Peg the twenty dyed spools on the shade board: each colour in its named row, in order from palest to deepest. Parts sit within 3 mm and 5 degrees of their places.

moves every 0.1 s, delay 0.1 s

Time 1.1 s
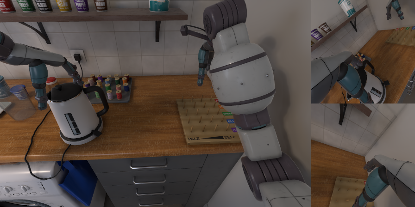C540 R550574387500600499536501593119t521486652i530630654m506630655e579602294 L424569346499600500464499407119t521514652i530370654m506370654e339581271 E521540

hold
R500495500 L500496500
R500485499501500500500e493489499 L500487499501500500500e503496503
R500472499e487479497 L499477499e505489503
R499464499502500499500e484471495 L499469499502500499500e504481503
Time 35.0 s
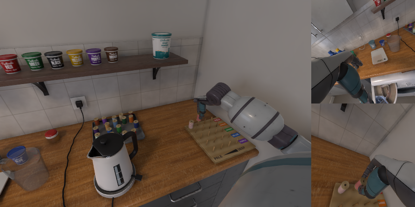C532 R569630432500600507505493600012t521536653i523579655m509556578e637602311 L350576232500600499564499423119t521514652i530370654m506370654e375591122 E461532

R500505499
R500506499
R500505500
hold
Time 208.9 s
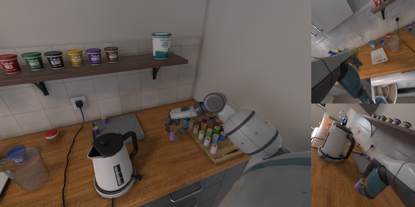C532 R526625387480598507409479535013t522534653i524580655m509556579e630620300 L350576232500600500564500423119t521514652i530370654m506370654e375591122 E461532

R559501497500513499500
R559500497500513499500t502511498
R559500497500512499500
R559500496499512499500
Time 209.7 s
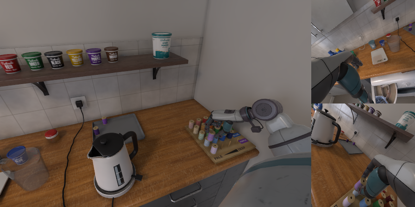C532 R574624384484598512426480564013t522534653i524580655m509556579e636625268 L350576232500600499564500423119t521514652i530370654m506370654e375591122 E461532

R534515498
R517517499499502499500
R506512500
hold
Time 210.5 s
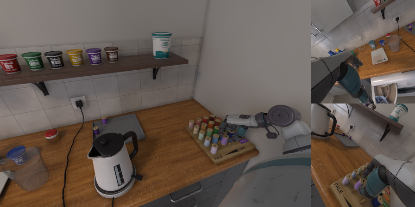C532 R589630383486598513430481569013t523534653i524580655m509556579e636626260 L350576232500600499564499423119t521514652i530370654m506370654e375591122 E461532

R497502502
R499502501
R500505500
R500506500
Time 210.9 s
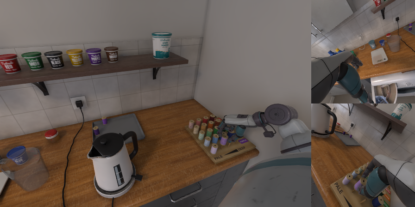C532 R588630384488599511429484569013t523534653i524580655m509556579e637625261 L350576232500600499564499423119t521514652i530370654m506370654e375591121 E461532

hold
hold
hold
R500511500t500505499i500495499
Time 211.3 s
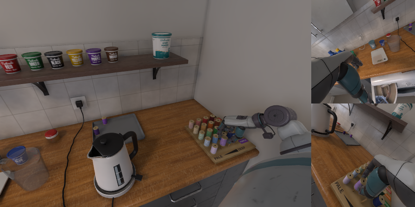C532 R588632384488599511429484569013t523534653i524580655m509556579e636626261 L350576232500600499564499423119t521514652i530370654m506370654e375591122 E461532

R500521500t500501500i500499500
R500525499t500499500i500501500
R500520500
R500512500t500499500i500501500
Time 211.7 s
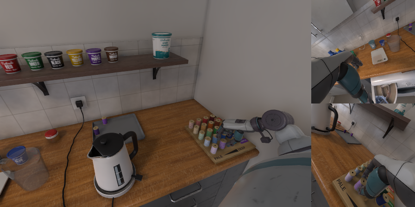C532 R588638384488599511429484569015t522533654i523581655m509556579e635628259 L350576232500600499564499423119t521514652i530370654m506370654e375591122 E461532

R500505500t500499500i500501500
Rt500497500i500504500
Rt500497500i500503500
Rt500498500m500499502
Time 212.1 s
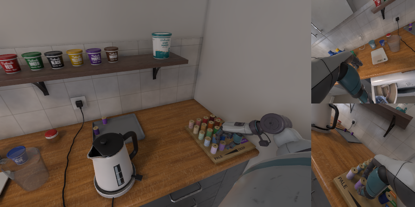C532 R588642384488599511430484569017t522531654i523583655m509556579e634629258 L350576232500600499564499423119t521514652i530370654m506370654e375591122 E461532

R500491500t500501500m500499507
R500475500i499501500m500498509
R491466503t499501500m500499509
R477471508500499500500m500500507
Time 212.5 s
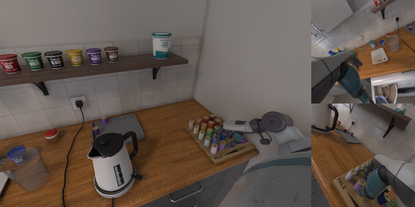C532 R588637384488599511429484569019t522530654i523585655m509554585e635627259 L350576232500600499564499423119t521514652i530370654m506370654e375591122 E461532

R462482513m500500503
R451493517500498500500m500500503
R445499518500497500500m499501502
R443501519500496500500
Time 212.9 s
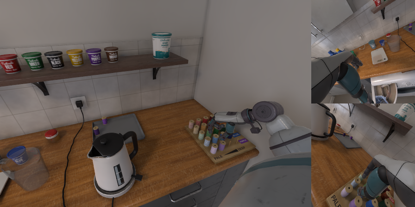C532 R575629388488599511428484568019t521531654i522586655m509553591e636625270 L350576232500600499564499423119t521514652i530370654m506370654e375591122 E461532

R443500519500496500500
R443500519500496500500
R443501518500496500500e487496543
R443501519500496500500
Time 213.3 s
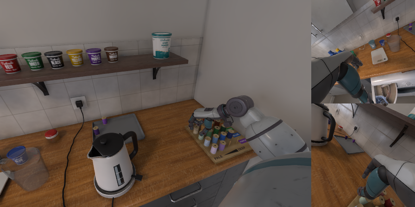C532 R552629396489599509425486564019t521531654i522586655m508554592e634622288 L350576232500600499564499423119t521514652i530370654m506370654e375591122 E461532

R443501519500496500500
R443501519500495501500
R443501519501495501500
R443501519501495501500e473495543
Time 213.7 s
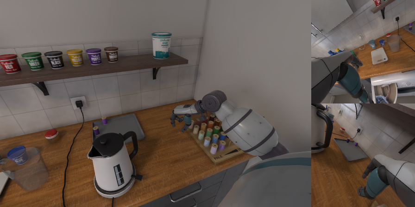C532 R529630404490599508421487560019t521531654i522586655m508554592e628618307 L350576232500600499564499423119t521514652i530370654m506370654e375591122 E461532

R443501519500495501500e468497542
R443501519500495500500e462500541
R443501519500495500500
R442501519500495501500
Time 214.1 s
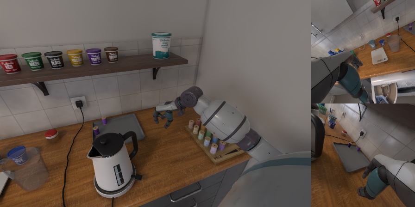C532 R507631411490599506417488554019t521531654i522586655m508554592e615616325 L350576232500600499564499423119t521514652i530370654m506370654e375591122 E461532

R442501519500495501500
R442500519501495501500
R442501519501495500500
R442501519500495500500
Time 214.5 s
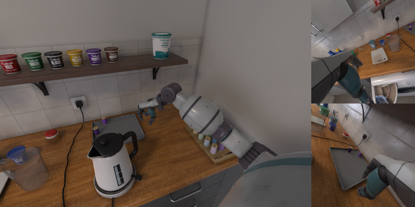C532 R484631419490599505413489549019t521531654i522586655m508554592e596617339 L350576232500600499564499423119t521514652i530370654m506370654e375590122 E461532

R441501519500496500500e439505521
R441501519500496501500
R441501519501496501500
R442500519501496500500
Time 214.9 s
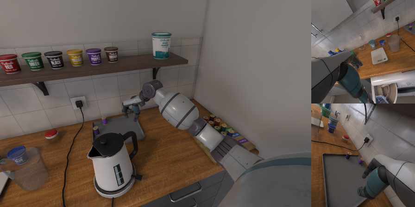C532 R458632427490599503410490543019t521531654i522586655m508554592e566618350 L350576232500600499564499423119t521514652i530370654m506370654e375591122 E461532

R442501519501496500500
R442501519501496500500
R442502519501497500500
R443503518501497500500
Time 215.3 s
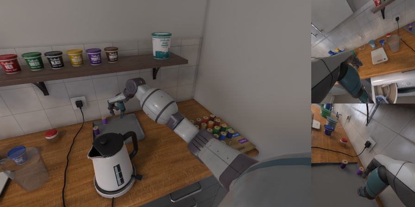C532 R438632434491600502408490538019t521531654i522586655m508554592e548614354 L350576232500600499564499423119t521514652i530370654m506370654e375591122 E461532

R451507515
R464511511
R479511506
R491507502501499501500
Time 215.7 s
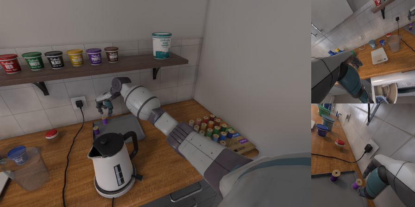C532 R418636441491600502407491536019t521531654i522586655m508554592e527608357 L350577232500600499564499423119t521514652i530370654m506370654e375591122 E461532

hold
R500500500
hold
hold
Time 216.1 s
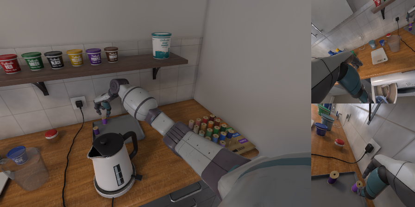C532 R417636441491600503407490535019t521531654i522586655m508554592e526608356 L350576232500600499564499423119t521514652i530370654m506370654e375591122 E461532

hold
R499503500
R498507501
R498513501
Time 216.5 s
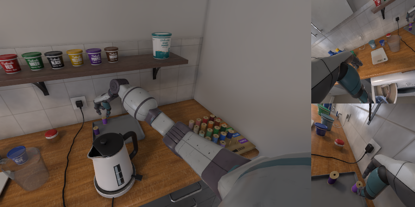C532 R417637441490599503407490535019t521531654i522586655m508554592e526608356 L350576232500600499564499423119t521514652i530370654m506370654e375591122 E461532

R499517500
R499517500
R500513500
R500506500
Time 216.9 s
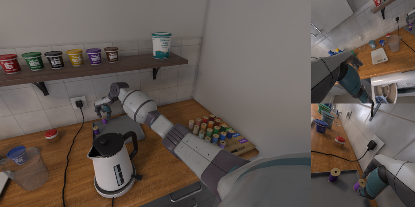C532 R416643441491600503407490535019t521531654i522586655m508554592e525610355 L350576232500600499564499423119t521514652i530370654m506370654e375591122 E461532

hold
hold
Rt500503500i500496500
R500501499t500506500i501493500
hold
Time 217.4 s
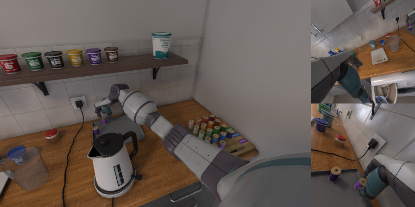C532 R416644441490599503407490535019t521531654i522585655m508554592e525610355 L350576232500600499564499423119t521514652i530370654m506370654e375591122 E461532

Rt500505500i501493500
Rt500502499i500496499
R500497500t501506498i501493498m500500498
R500483500t501510497i502489497m501500496
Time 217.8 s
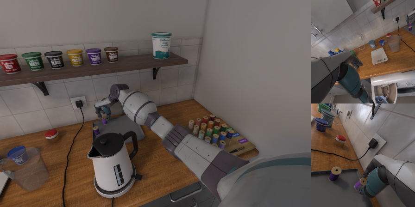C532 R416644441490600503407490535012t521534654i523580655m508554592e525610355 L350576232500600499564499423119t521514652i530370654m506370654e375591122 E461532

R501467500t501512497
R504463500500501500500i502489497m500500496
R509472497i501489497m500500496
R522485493499503500500m500500496
